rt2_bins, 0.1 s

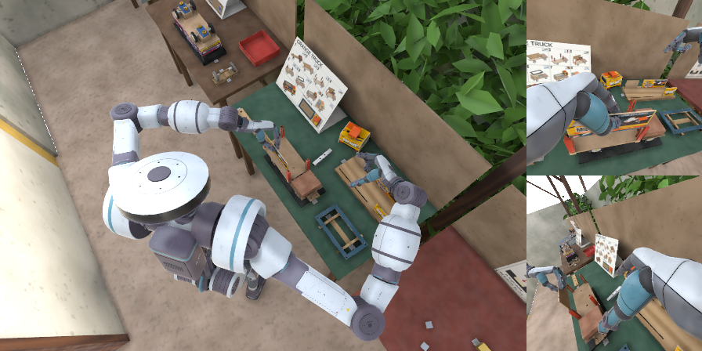R 448 -505 330, 0 76 -65, 100 0 0, 79, tips 21 -10 153, 22 125 154, 8 54 93. L 516 -134 226, -37 -53 -77, -80 61 -4, 0, tips 21 -45 152, 30 -64 154, 5 -65 154. Base. Camera -184 -426 1574, 37 20 -91, 30 -95 -9

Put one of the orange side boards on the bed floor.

0 128 128 128 128 128 128 84 128 128 128 128 128 128 128 128 128 128 128 127 128 128 128 255 128 128 128 128 128 128 128 128 128 128 128 128
